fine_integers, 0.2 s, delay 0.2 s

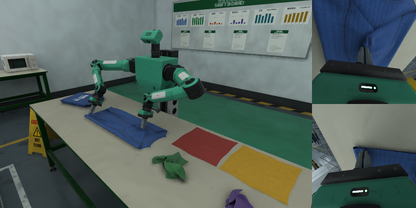R 541 -284 830, 56 2 -83, -83 -4 -56, 4. L 408 222 835, 33 2 -94, 94 5 33, 3. Base. Camera 1148 1065 1459, -67 -64 -37, -70 72 0
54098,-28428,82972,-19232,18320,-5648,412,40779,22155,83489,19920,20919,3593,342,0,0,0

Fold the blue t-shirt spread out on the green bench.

53117,-28415,82765,-20338,19380,-4174,1913,39709,22099,83118,20482,21577,2480,1845,14,0,0
